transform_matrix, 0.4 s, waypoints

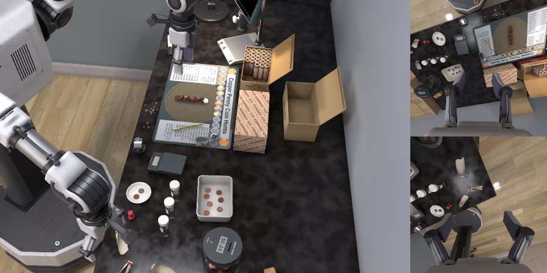R 679 -249 249, 0 0 -100, 0 -100 0, 96. L 567 265 369, -1 -2 -100, -13 99 -2, 56. Camera 1117 -525 1204, -33 54 -77, 85 52 1
right matrix: 1.000 0.000 -0.002 0.679 0.000 -1.000 0.001 -0.249 -0.002 -0.001 -1.000 0.249; gripper: 0.096
left matrix: -0.992 -0.126 -0.007 0.567 -0.126 0.992 -0.020 0.265 0.009 -0.019 -1.000 0.369; gripper: 0.056

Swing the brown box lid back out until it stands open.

right matrix: 1.000 0.000 -0.001 0.680 0.000 -1.000 0.000 -0.248 -0.001 0.000 -1.000 0.249
left matrix: -0.826 -0.563 -0.008 0.582 -0.559 0.822 -0.107 0.337 0.067 -0.084 -0.994 0.317
